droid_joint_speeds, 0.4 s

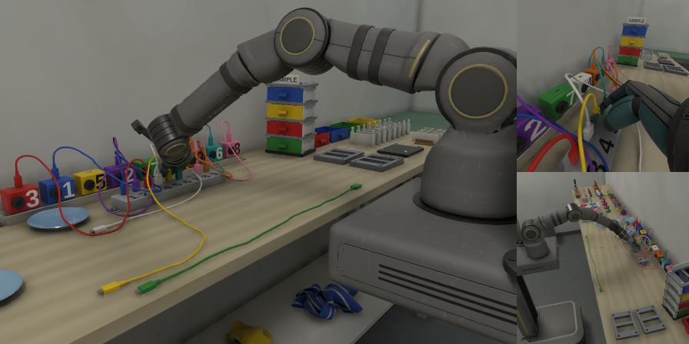R joints -4 70 13 59 90 -54 -12, 707 -8 48, 67 -4 -74, 4 -100 9, 3, tips 15 29 104, 13 51 106, 6 38 53. Torso joints 534. Base. Camera -90 646 326, 61 -75 -26, -77 -63 0

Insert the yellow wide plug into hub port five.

[0.00, -0.04, -0.01, 0.08, -0.02, 0.00, 0.03, 1.00, -0.003, -0.001, 0.001, 0.000, 0.000, 0.000, 0.000, 0.000, 0.000, 0.000, 0.000, 0.000, 0.000]
